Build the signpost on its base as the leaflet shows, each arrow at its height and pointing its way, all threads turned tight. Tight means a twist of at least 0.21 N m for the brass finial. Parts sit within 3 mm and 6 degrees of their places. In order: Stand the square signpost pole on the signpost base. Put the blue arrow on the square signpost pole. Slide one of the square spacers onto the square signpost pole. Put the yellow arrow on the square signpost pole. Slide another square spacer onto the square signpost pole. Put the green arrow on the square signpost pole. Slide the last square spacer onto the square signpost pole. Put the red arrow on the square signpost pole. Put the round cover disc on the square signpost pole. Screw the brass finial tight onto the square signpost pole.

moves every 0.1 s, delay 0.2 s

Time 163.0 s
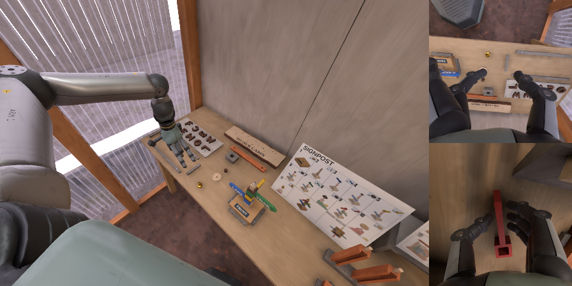C547 R687707238512598485450493413020t500479645i523517647m500517647r477517647e641579216 L460642367502600498432503573048t500534645i523398629m500468647r477398629e400548327

Rt500504500i500495500m500495500r500495500
Rt500504500i500495500m500495500r500495500
Rt500504500i500495500m500495500r500495500
Rt500499500i500495500m500494500r500499500
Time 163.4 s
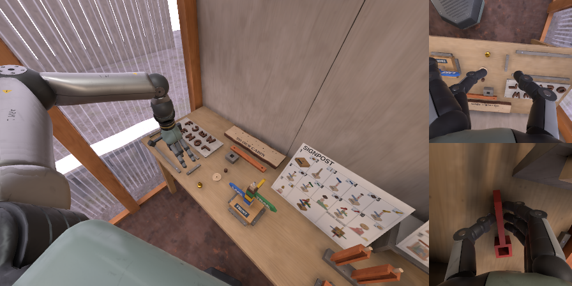C547 R687707238512598485450493413012t500483645i523513647m500513647r477513647e641579216 L460642367502600498432503573048t500534645i523398629m500468647r477398629e400548327

Rt500506498i500497499m500497499r500497499
Rt500515494i500494497m500493497r500493497
Rt500523489i500491495m500490495r500489495
R499497499t500523489i500490495m500489495r500488495
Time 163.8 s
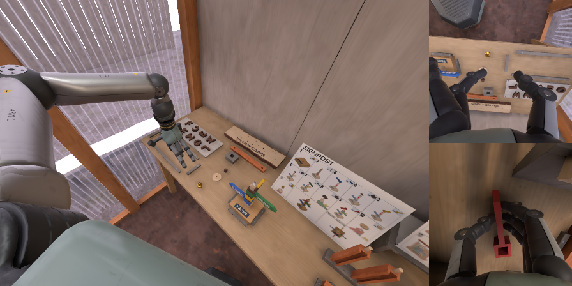C547 R687707238512598485450493413009t500483645i523509647m500509647r477510647e642579216 L460642367502600498432503573048t500534645i523398629m500468647r477398629e400548327

R499494499t500523489i500488495m500488494r500487495
R499490500t500522489
R498488500
R498485500
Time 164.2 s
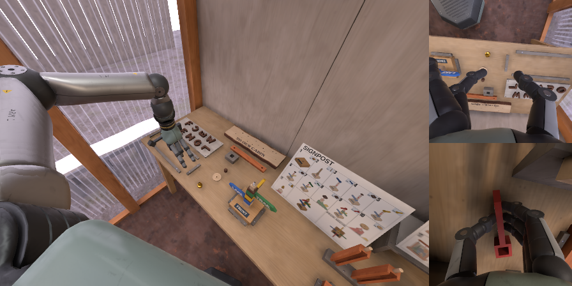C547 R687706238512598485450493413006t500486644i523509646m500509647r477510647e642578215 L460642367502600498432503573048t500534645i523398629m500468647r477398629e400548327

R498483500
R498484499
R497487499
R498491500
